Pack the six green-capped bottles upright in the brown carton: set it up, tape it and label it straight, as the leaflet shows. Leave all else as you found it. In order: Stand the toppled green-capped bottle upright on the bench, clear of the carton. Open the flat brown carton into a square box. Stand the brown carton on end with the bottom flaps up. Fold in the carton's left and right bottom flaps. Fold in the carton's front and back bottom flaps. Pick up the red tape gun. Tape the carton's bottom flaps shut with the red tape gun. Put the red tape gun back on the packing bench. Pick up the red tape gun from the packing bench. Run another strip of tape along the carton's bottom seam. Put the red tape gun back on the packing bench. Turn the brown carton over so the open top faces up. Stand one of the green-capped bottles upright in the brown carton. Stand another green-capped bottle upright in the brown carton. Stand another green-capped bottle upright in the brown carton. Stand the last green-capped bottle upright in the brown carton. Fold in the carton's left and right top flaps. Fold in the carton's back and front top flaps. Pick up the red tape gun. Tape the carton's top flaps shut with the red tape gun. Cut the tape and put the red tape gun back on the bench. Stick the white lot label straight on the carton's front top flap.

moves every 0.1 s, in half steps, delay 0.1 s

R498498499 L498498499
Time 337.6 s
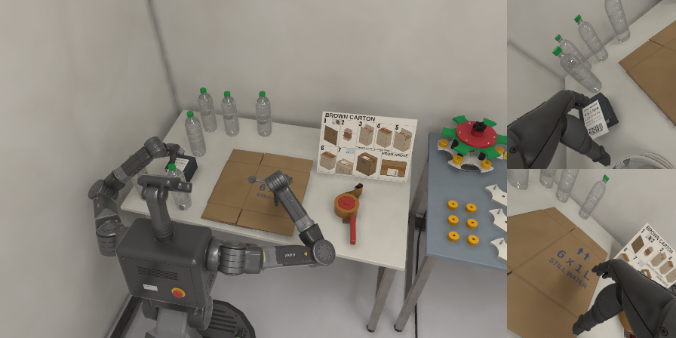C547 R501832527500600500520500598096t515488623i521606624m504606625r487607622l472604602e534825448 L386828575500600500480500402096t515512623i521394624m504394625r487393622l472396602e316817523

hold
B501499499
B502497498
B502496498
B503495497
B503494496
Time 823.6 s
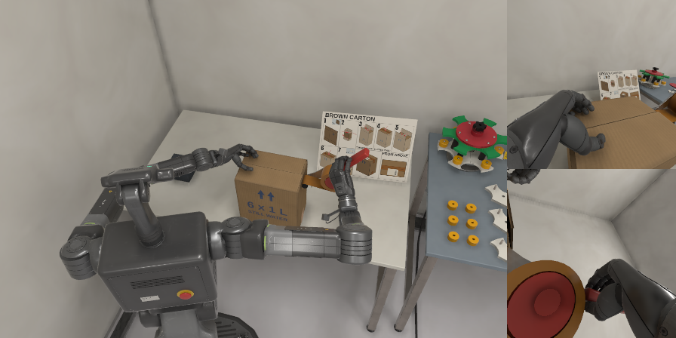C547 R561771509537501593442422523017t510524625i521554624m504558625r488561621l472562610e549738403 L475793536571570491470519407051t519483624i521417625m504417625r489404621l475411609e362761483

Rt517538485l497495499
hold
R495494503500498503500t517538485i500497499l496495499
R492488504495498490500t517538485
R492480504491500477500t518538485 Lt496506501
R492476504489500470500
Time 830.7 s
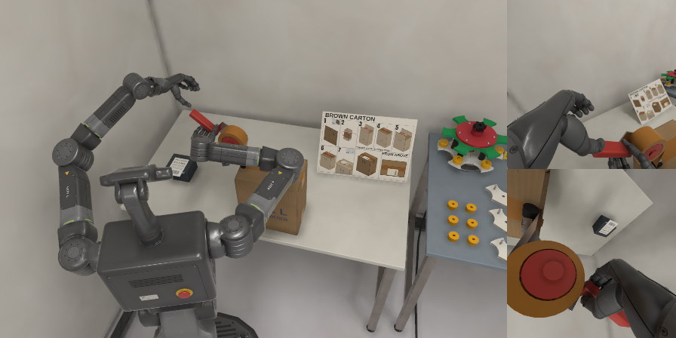C547 R439759551531496595449584520016t519530624i521562625m504561626r488559620l472557609e509748487 L425721554552585509465531411057t515489625i521417625m504417625r488416621l474418611e338718478

R451530511488500464500
R451528511487500466500t499529488m501491496
R450530513487498466500e430486524
R452532514488498464500
R454530514488500464500t497527489i499482494r500496499
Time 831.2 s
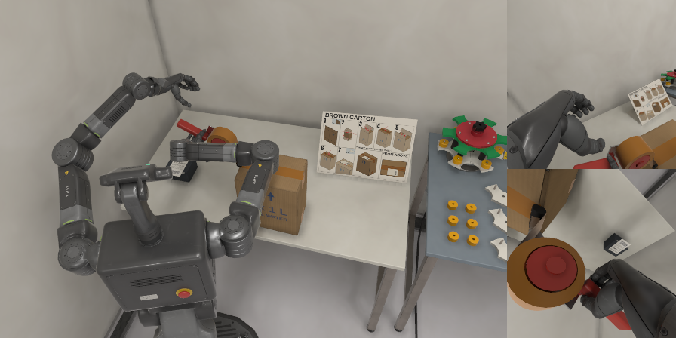C547 R426769555529496596480597510015t520532623i521563626m505561626r488559620l473557608e490746495 L425720554552585509465531411057t515489625i521417625m504417625r488416621l474418611e338717478

R457534511487500466500
R461536509486500464500t491523490i500477492r499501501l500501500
R475544505487500463500t486521491i502477492r500502501 L500496494
R487552500487500463500t484521491i501475491r500501501
R497558497487500463500i501477492
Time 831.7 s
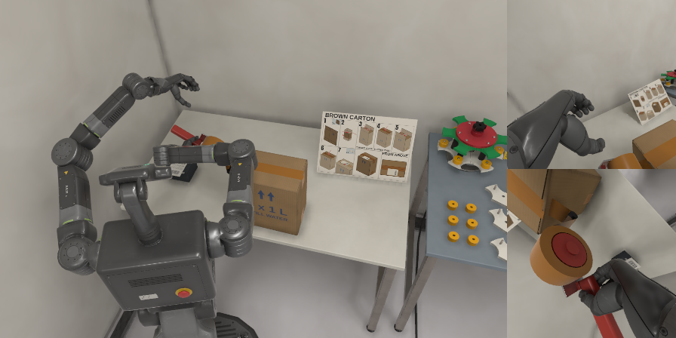C547 R417780558529498596512599499012t527537622i520568627m505559626r488557620l473557608e471746498 L425720554552585509465531411057t515489625i521417625m504417625r488416621l474418611e338717478

R500558497487500463500t483521490i501476492
R498560496487498463500t483521490i502475491r500499500
R497558497487498463500t482521490i501477492
R497558497485500462500
R501560498485502462500
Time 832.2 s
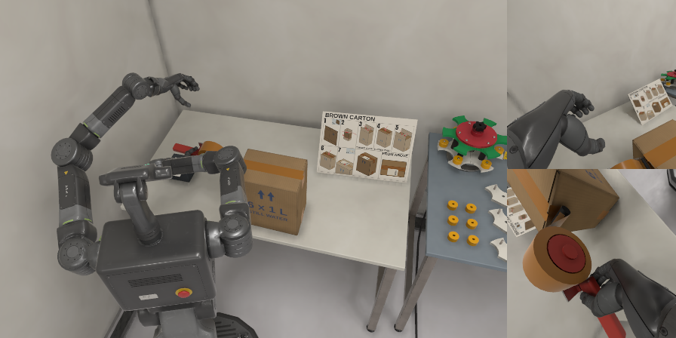C547 R415796558527499596544589489014t523535623i521567627m504561626r488556620l473557608e460753497 L425720554552585509465531411057t515489625i521417625m504417625r488416621l474418611e338717478

R503560497485502462500t483522490m500489495r500499500e450548484
R505554497487500463500i500475491e457560482
R503536497491500477500e470546485
R500512497495500490500i499478492m501488494r501494498
R500498497i499481493
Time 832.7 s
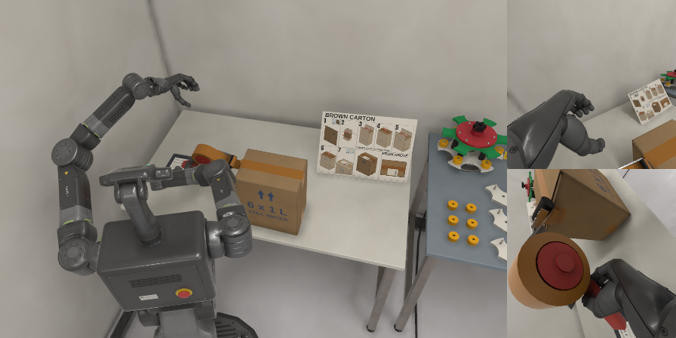C547 R415810558528500596566573481016t517532624i522563626m504561626r488559622l472559609e449765493 L425720554552585509465531411057t515489625i521417625m504417625r488416621l474418611e338718478

hold
hold
Rt490527488i498484494l501499500
R503496497
R505498497 L504498495
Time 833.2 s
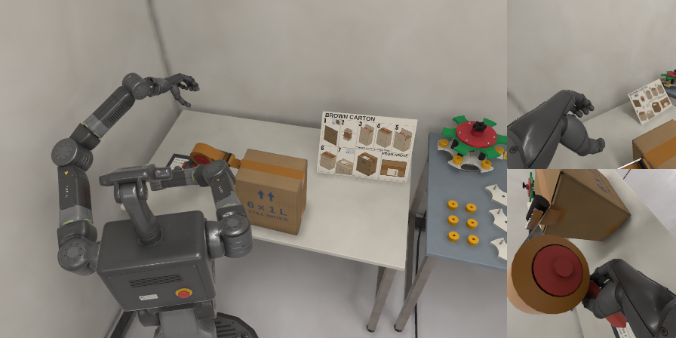C547 R415810558527501596566573481016t516531624i521563626m504561626r488559622l472559609e449765493 L425720554552585509465531411057t515489625i521417625m504417625r488416621l474418611e338717478

Ri500482494
R504498498500500497500
R503496497
hold
R501496498499500502500
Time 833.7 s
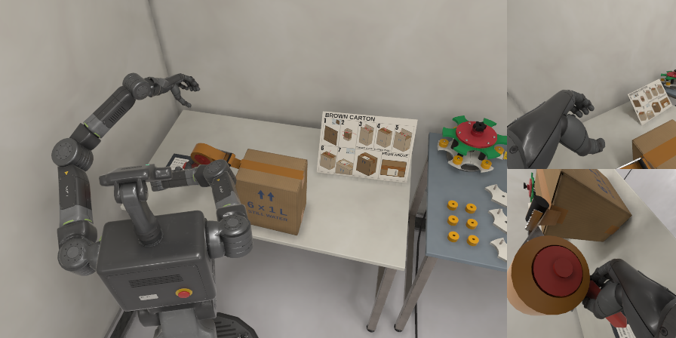C547 R416811558527501596567572481016t515531624i522562626m504561626r488559622l473559609e449765493 L425720554552585509465531411057t515489625i521417625m504417625r488416621l474418611e338717478

R510500498490494505500
R519504495483490511500i499484494r500493497l501499500
R524506494485490518500
R518504494493492523500
R512504495501496527500
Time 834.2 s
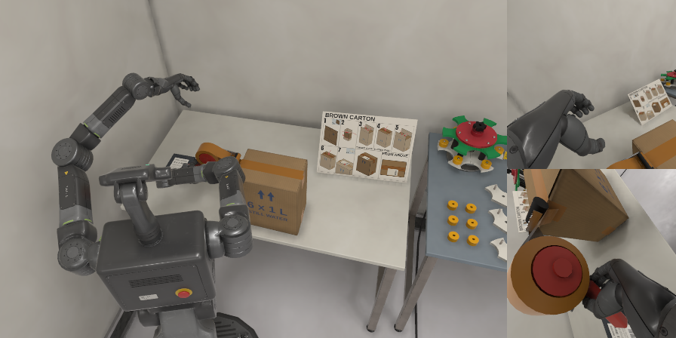C547 R419813558520512597560577478016t515530624i522562626m504561626r487559622l473559609e458764495 L425720554552585509465531411057t515489625i521417625m504417625r488416621l474418611e338717478

R507504495507500529500
R505506494510500529500
R505506494511500530500t494528488i499487495m501491495l501497499
R507506495511500530500t496530488i499489496m501491496r502492497
R508506496511500530500t499531488i499492497
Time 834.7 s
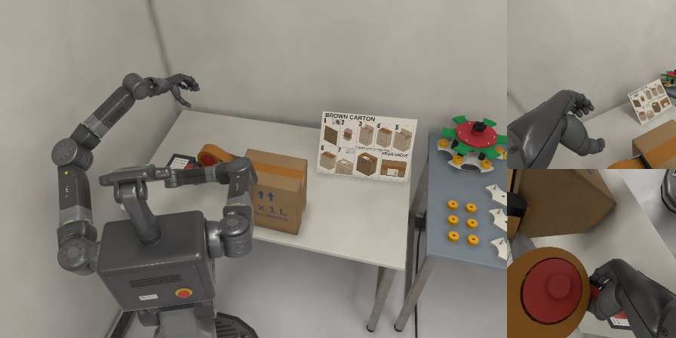C547 R420815557516510598537592484016t509527624i522557624m505559625r487561622l472562610e469765495 L425720554552585509465531411057t515489625i521417625m504417625r488416621l474418611e338717478

R508514496507500519500t501532488i499494498m500493497
R505524497t503533488i499496499m500494498r501492496
R503530497t505533488i499497499
R503530497t507533488l501494498
R505530497t507533488r501492497
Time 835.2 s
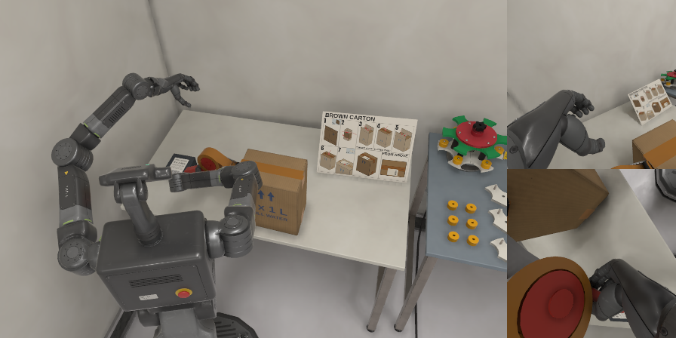C547 R421821557515508599527595488016t507526624i521555624m505559625r488562621l472563610e473769494 L425720554552585509465531411057t515489625i521417625m504417625r488416621l474418611e338717478

R505530497t508533488r501493497
R505530497500500503500t509533488l501495499
R505530497r500493497
R507528498t510534488
R507528498500500500500t511534488
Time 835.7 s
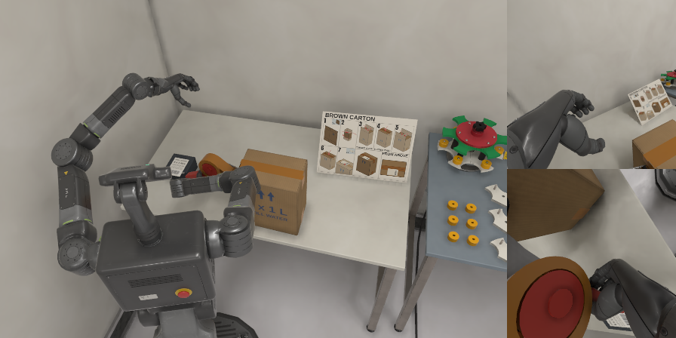C547 R420829557515508599527596488016t508526624i521556624m505559625r488562621l472564610e471774493 L425720554552585509465531411057t515489625i521417625m504417625r488416621l474418611e338717478

R501516498495500488500
R496500502491500474500
R490490502489500467500t511533487
R490488502488500464500t509531488i499491497l500496499
R490484502492500472500i499488496m500491496
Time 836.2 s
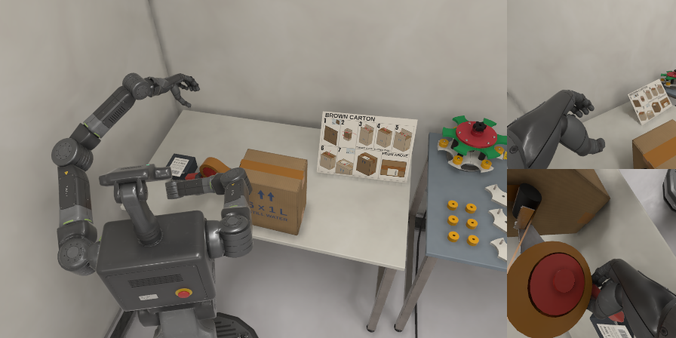C547 R419832557517512598545588482016t514530624i521562625m505561626r487561621l472560609e463775492 L425720554552585509465531411057t515489625i521417625m504417625r488416621l474418611e338717478

R493478502494500485500t505527489i499484494m500490495
R497464500500500506500
R500454500508500525500t501526490i500480493l501500500
R502448501513500534500
R500446500513500537500t495523491i500476492m500490495r500502502e548474512
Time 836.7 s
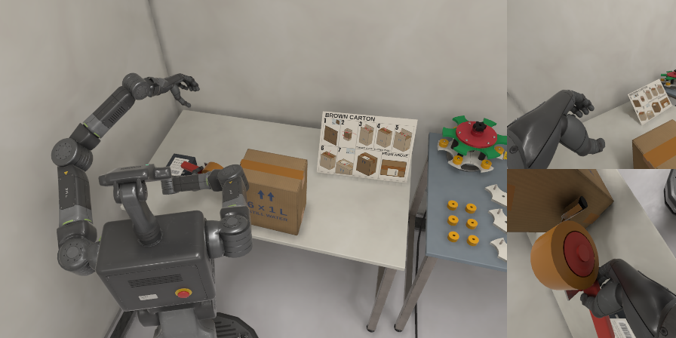C547 R417824558517511598542589482014t524535623i520568627m505560626r488556618l472558608e461772493 L425720554552585509465531411057t515489625i521417625m504417625r488416621l474418611e338717478

R497446500512500536500t490522491i500476492
R496448499513500534500t489522491i500474491r500502502
R494448500513500534500t489522491r500499500
R497448500513500534500
R505456497513500534500t488522491
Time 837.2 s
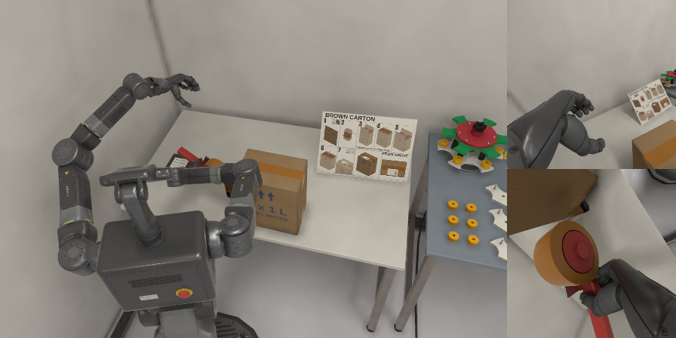C547 R416811559514505599509599493014t524535623i520568627m504560625r488557621l473558608e474767495 L425720554552585509465531411057t515489625i521417625m504417625r488416621l474418611e338718478

R512468492512500536500
R519478490512500536500t487522491r500499500
R525482489513500534500
R527486489513500534500t487522490
R527486489513500534500
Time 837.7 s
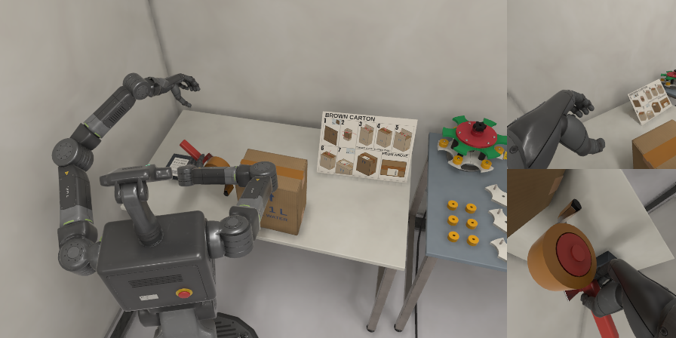C547 R420805557514499599475597505015t520534623i520567627m504561625r488556620l473558608e488768492 L426720554552585509465531411057t515489625i521417625m504417625r488416621l474418611e338718478

R526484488513500534500r500498499
R526486488513500534500
R525486489513500534500
R523488491512500536500t489524490i500477491
R518490491512500536500
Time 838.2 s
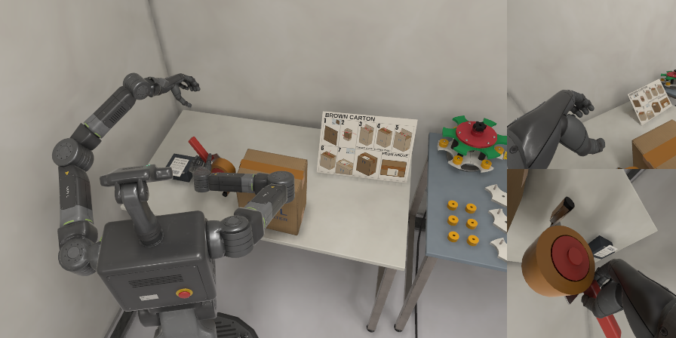C547 R427801555516492598444582515016t518533623i520566627m504561625r488556620l473558608e503773485 L426720554552585509465531411057t515489625i521417625m504417625r488416621l474418611e338718478

R515494492513500534500
R508496494509500521500
hold
R497494497
Re500494503
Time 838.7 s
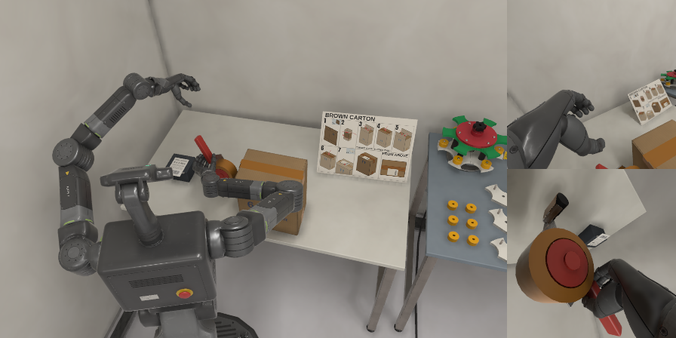C547 R430801554518489598429567520016t517532624i521564626m504561625r487557620l473558608e510778479 L426720554552585509465531411057t515489625i521417625m504417625r488416621l474418611e338718478

hold
hold
R500496497500500500500
hold
R493498499498498493500
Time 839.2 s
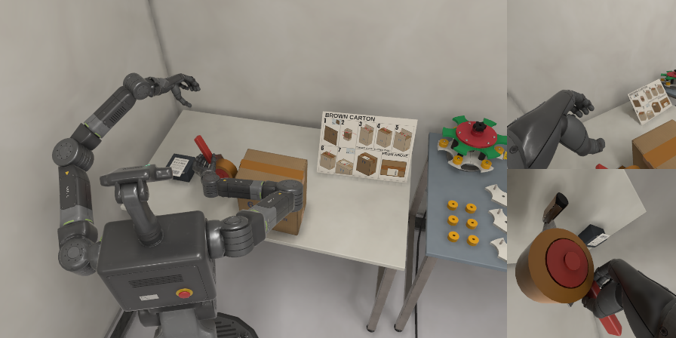C547 R430801554518489598429567520016t517532624i521564626m504561625r487557620l473558608e510778479 L426720554552585509465531411057t515489625i521417625m504417625r488416621l474418611e338718478

R485498503494496476500
R478498505493494465500
R475498505491492461500
R475502505489492460500
R476500506489492460500
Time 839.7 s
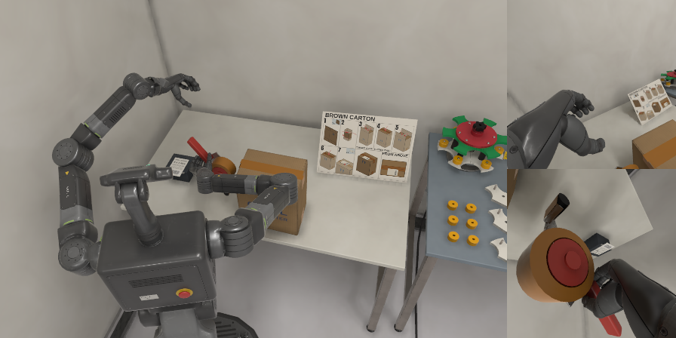C547 R426802555510490599446583513016t517532624i521565626m504561625r487557620l473558608e505774483 L426720554552585509465531411057t515489625i521417625m504417625r488416621l474418611e338718478

R476500506491492461500e461466530
R476502503491494461500e457468529
R478506505488496461500e453472528
R478510505487498460500
R479510503485500462500
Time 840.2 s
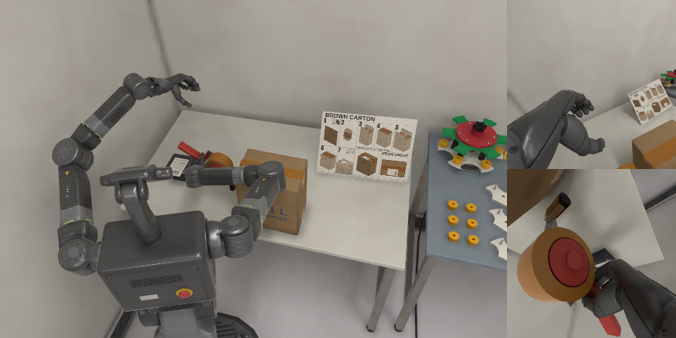C547 R420804557502497600478597503016t517532624i521565626m504561625r487557621l473558608e495766491 L426721554552585509465531411057t515489625i521417625m504417625r488416621l474418611e338718478

R479510503485500462500
R479512503485500462500
R479512506487500460500
R479512503487500460500
R479510503487500463500
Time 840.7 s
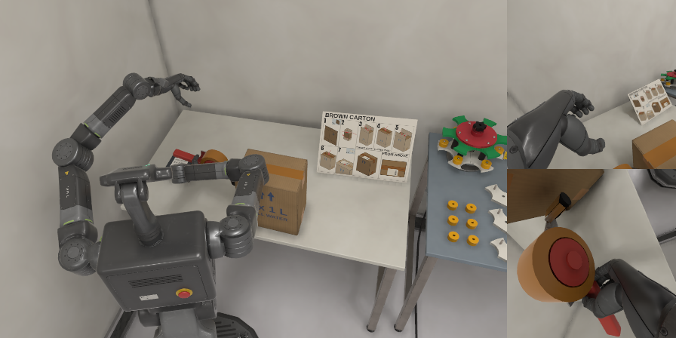C547 R414809559503508600513599492016t517532624i521565626m504561625r487557621l473558608e480762495 L426720554552585509465531411057t515489625i521417625m504417625r488416621l474418611e338718478

R486514501487500463500
R496520499485500462500
R507522495485500462500t490525489m501491497
R514526493487500460500
R516528490487500460500
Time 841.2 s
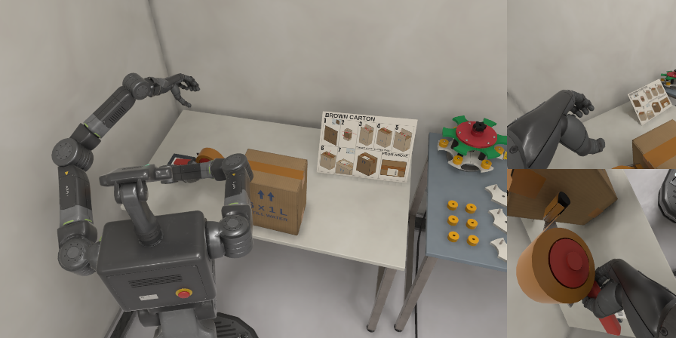C547 R413814559507518598545587481016t516532624i521564626m504561626r487558621l473558608e465762496 L425720554552585509465531411057t515489625i521417625m504417625r488416621l474418611e338718478

R516528490487500463500
R515528492485500462500
R516528493487500460500t493525490i499480493r501494497l498500500
R515526492488500461500
R516526490487500463500e467538483
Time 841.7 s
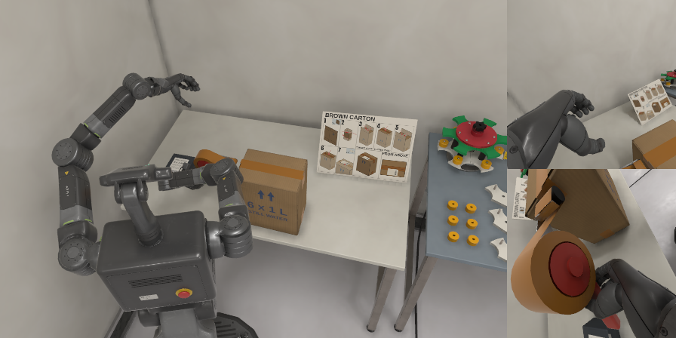C547 R417823558514525596572564472016t513531624i521563626m504561626r487560621l472559609e455765495 L425720554552585509465531411057t515489625i521417625m504417625r488416621l474418611e338718478

R512522492489500470500e476540482
R508512494493500484500t496526489i500482493l501499500
R503500497
Rt499528489i500484494
hold
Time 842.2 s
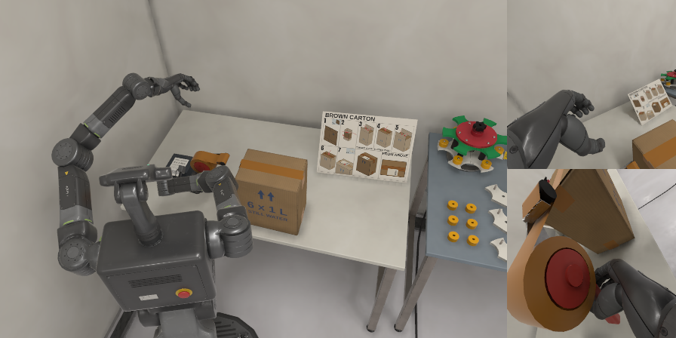C547 R420828557519528594582548469016t511529624i521560625m505560626r487560621l471559609e450772492 L425720554552585509465531411057t515489625i521417625m504417625r488416621l474418611e338718478

R504496498500500506500
R508496496499500520500
R513494498499500533500t501528489i499486494m500492496l501498500
R513494498500500534500
R513496498503500531500
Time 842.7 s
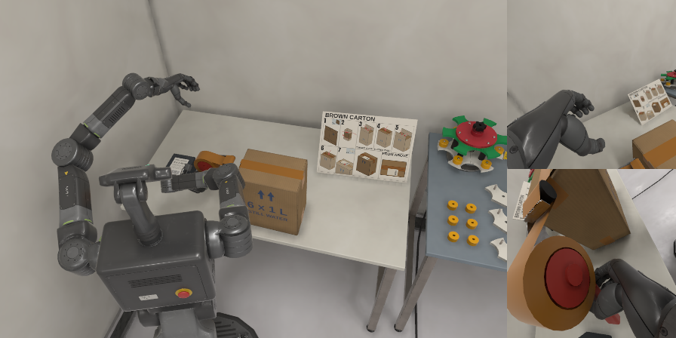C547 R421828557514531594573561469016t512529624i522561625m505560626r487560621l472559609e457770493 L425720554552585509465531411057t515489625i521417625m504417625r488416621l474418611e338718478

R510500495505500531500
R508500494508500528500
R508502494509500526500
R511502493511500527500t501528490l501498499
R512502495510502529500
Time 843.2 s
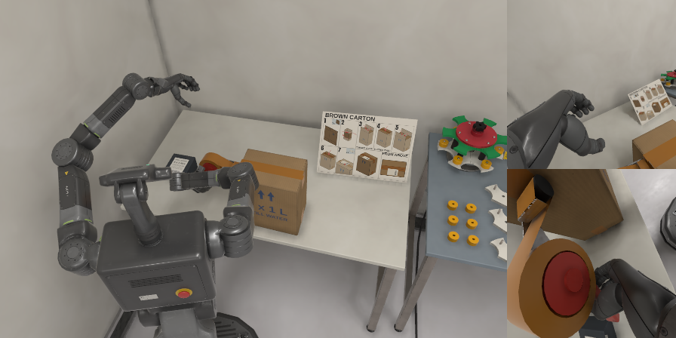C547 R423829556506529596555579473016t511528624i522559624m504560625r487561621l471560609e470770494 L425720554552585509465531411057t515489625i521417625m504417625r488416621l474418611e338718478

R512500495510502529500t505530489i499489496m500493497
R515502494510502529500
R518506494509500526500t510532489i499492497l501496499
R519512495t512532489i499494498m500494498r501491496
R519518495t513534488i498490496m500492497r501495499l500496499
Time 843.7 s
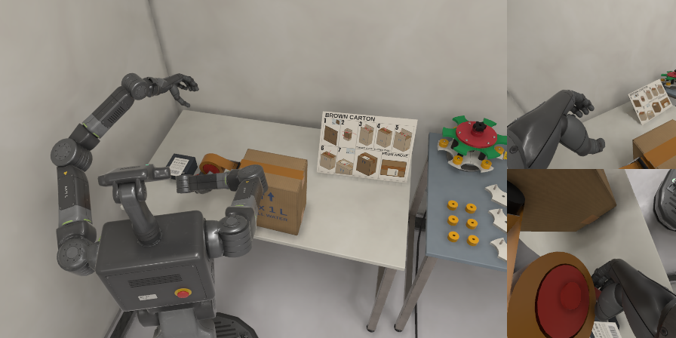C547 R422830556500523597537591479016t505526624i522555623m504559625r487563622l472564609e479773493 L424720554552585509465531411057t515489625i521417625m504417625r488416621l474418611e338718478

R518520497l500496499
R518522497m500492496r500495498
R518520497r500494498l500496500
R515520497l499497500
R515520497r500494498
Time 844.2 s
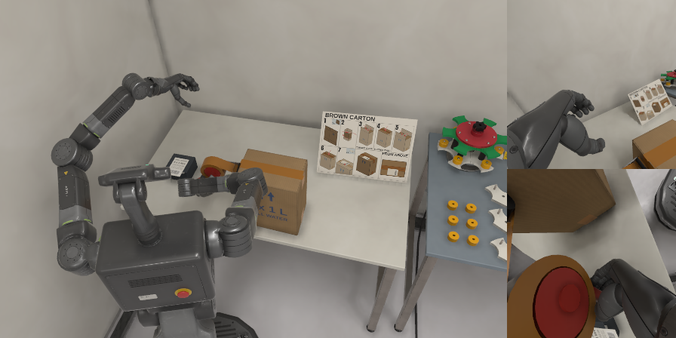C547 R423835556501523597537590479016t504526623i520555623m504559625r488564622l473566609e478775492 L425720554552585509465531411057t515489625i521417625m504417625r488416621l474418611e339717478

R515520497i500491496
R514520496
R513516498
Rr500494498l497496500
Rt515534488
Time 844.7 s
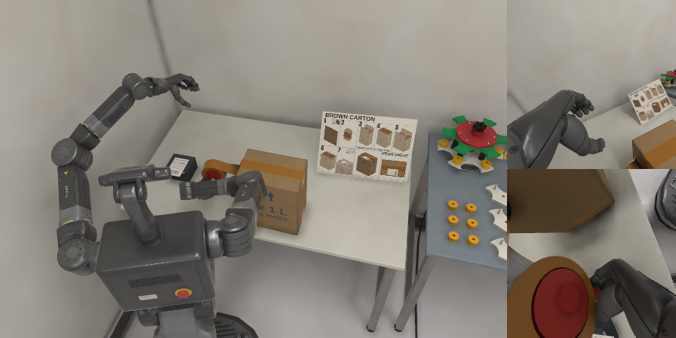C547 R423840556500523597537590479016t504526623i521554623m504559625r488565622l474567609e477778491 L425720554552585509465531411057t515489625i521417625m504417625r488416621l474418611e338717478

hold
Rl496496500
R513498498500502500500
R513498498494502485500
R510496498491502474500
R507494498490500468500l497496500
R504490498490500468500
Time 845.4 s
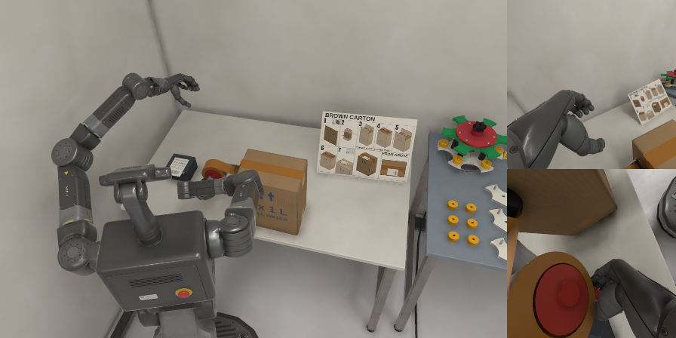C547 R424840556504527596547584475016t507527624i521556624m504560625r487563622l472565609e473777491 L425720554552585509465531411057t515489625i521417625m504417625r488416621l474418611e338718478

R501486496489504473500t509533487i499487494m501491495l499497500
R497478495493506481500
R497468495498510490500t506531488i500484493m501489495l501497500
R497460495500512497500
R495458493502514501500t504530488i500482493l502497500
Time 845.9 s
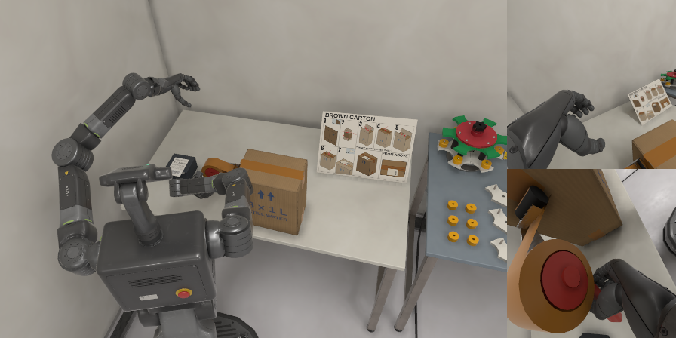C547 R424836555514532594563570467016t510529624i520560625m504561625r487562621l471561609e464775492 L425720554552585509465531411057t515489625i521417625m504417625r488416621l474418611e338718478

R497466495503510505500
R498480496506506515500t502530488
R503490497509504523500
R504496495511502530500t501531488i497484493l502497499
R504498495513500532500
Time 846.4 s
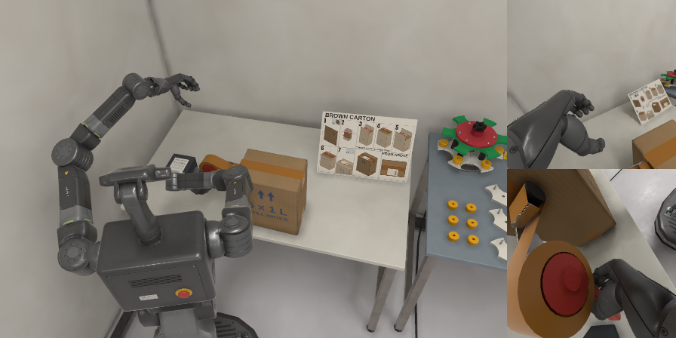C547 R424830555518530594553577465016t510528624i523558624m505560625r487562621l471561610e466773493 L425720554552585509465531411057t515489625i521417625m504417625r488416621l474418611e338718478

R505500497513500532500t503531488i498486494m500490495l503496499
R507504498509500526500
R508510496504500517500i500488495l503495499
R511512496
R511514496
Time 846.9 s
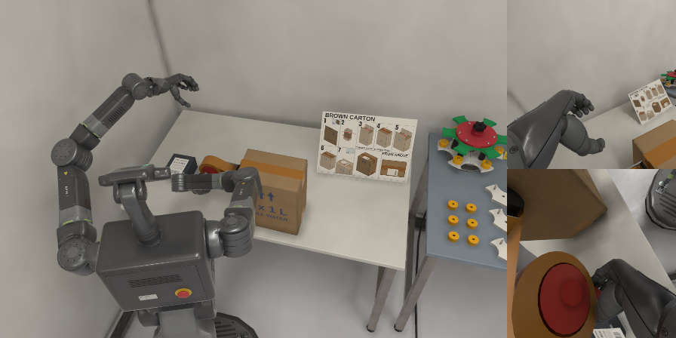C547 R422831555512526596535589471016t504527623i520555623m505559625r487564622l472564610e474775492 L425720554552585509465531411057t515489625i521417625m504417625r488416621l474418611e338718478

R510514498t509532489i500490496m500491496l502495498
R510516498
R510516498
R508514496l501497499
R508510496
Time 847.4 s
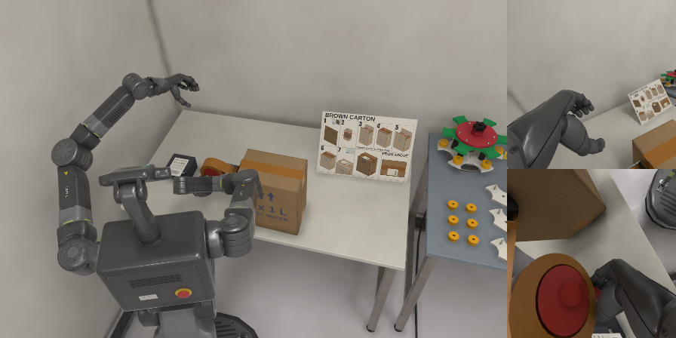C547 R423835555512526596535589471015t503527623i521555624m505560625r487565622l473566609e473777492 L425720554552585509465531411057t515489625i521417625m504417625r488416621l474418611e338718478

R508506496
Rt510532489m500491495r500494498l501498500
hold
hold
R508508496
R505512497
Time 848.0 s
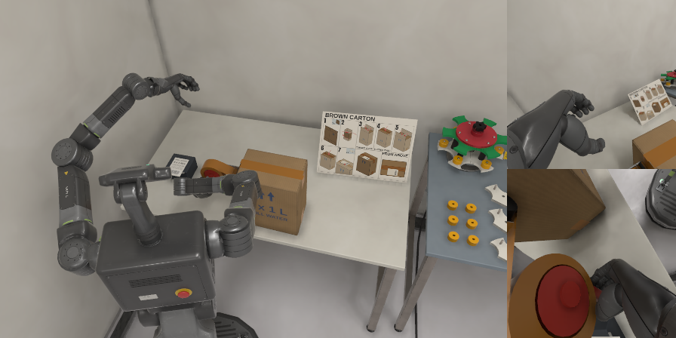C547 R423837555512526596535589471015t503527623i521555624m504560625r487565622l473567609e473778491 L425720554552585509465531411057t515489625i521417625m504417625r488416621l474418611e338718478

R496502502500494494500e487494502
R486482507496490486500
R477464512497486482500
R470456511497484482500t507530489i499486494m500489495r501495499l500499500
R475452508501488498500t504529489i499483492l500499500
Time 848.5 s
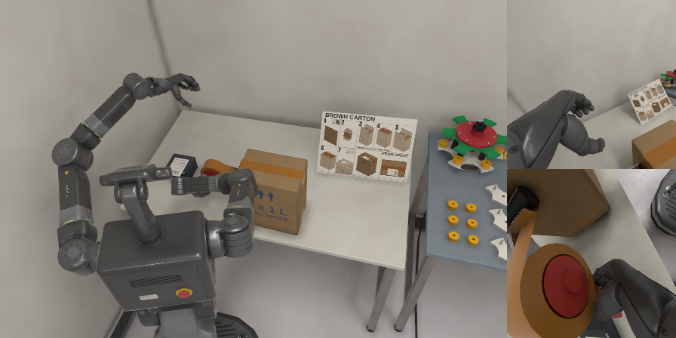C547 R420835556509527596545585472016t508529624i521559625m504561626r487564621l473565609e468775492 L426720554552585509465531411057t515489625i521417625m504417625r488416621l474418611e338717478

R482450503507494516500t501528489i499480491m501488494
R492452501511498527500
R493450499513500532500t498527489i499478490l500499500
R494450498513500534500
R494450498511500533500t497527489l500499500
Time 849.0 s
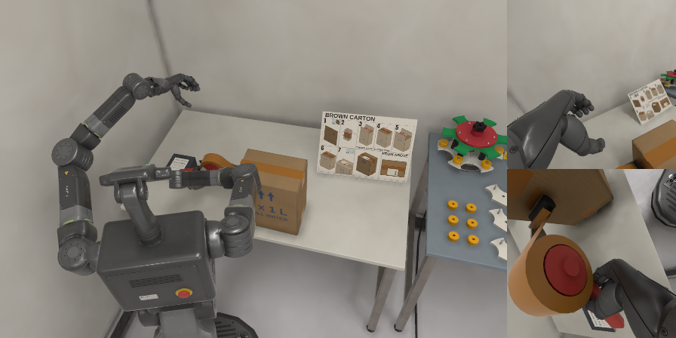C547 R416823558500521598534592480017t511530624i521562625m504561625r488561621l472564609e473771494 L425720554552585509465531411057t515489625i521417625m504417625r488416621l474418611e338717478

R493452499511500533500
R490452499513500534500t495527489i501477490r500499500l500499500
R494454498513500534500
R498456496511500533500t494527489i500477491l500499500
R504466493513500532500i497481493r500497499l501498500
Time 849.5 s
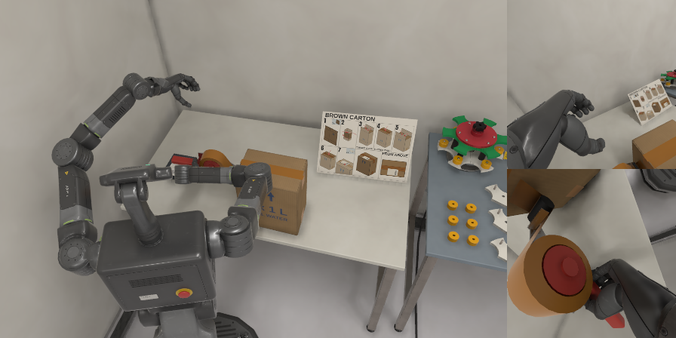C547 R413811558495510599501599490016t511530624i524561625m504561625r488562622l472562609e484770492 L425720554552585509465531411057t515489625i521417625m504417625r488416621l474418611e338717478

R511476491513500532500
R515484489511500533500
R517484489513500534500
R517486486514500533500
R517484486513500532500
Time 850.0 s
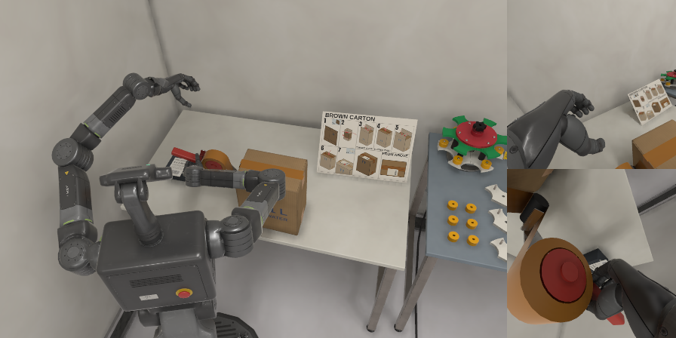C547 R416805556494498600469595501016t509529624i523561625m504561625r487562622l472562609e496774487 L426720554552585509465531411057t515489625i521417625m504417625r488416621l474418611e338717478

R516486487511500533500i497481492l502498499
R516486487511500533500
R513488488513500532500
R512488489513500532500
R509490489514500533500i498480491l502500500e521528468
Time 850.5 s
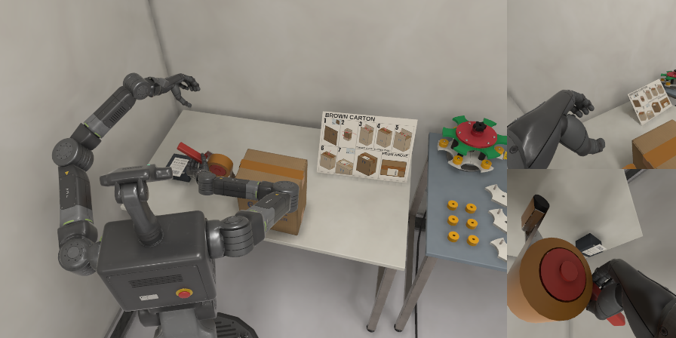C547 R421801553498486599441580510017t509529624i522561625m504561625r487561621l473562609e507781479 L426720554552585509465531411057t515489625i521417625m504417625r488416621l474418611e338717478

R506492490513500532500
R502494494507500519500
R500496497
hold
hold
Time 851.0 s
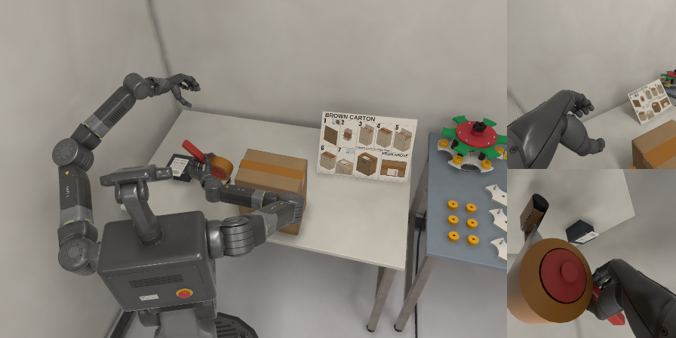C547 R423800552502478598425564516016t509529624i521560625m504561625r487561621l474563609e510787472 L426720554552585509465531411057t515489625i521417625m504417625r488416621l474418611e338718478

R497496497501500496500i499480491r501498500l500500499
R500488497500500497500
R507450495495500503500
R517408496491500511500i498481492m500489495r500497499l499501500
R524386494491500514500
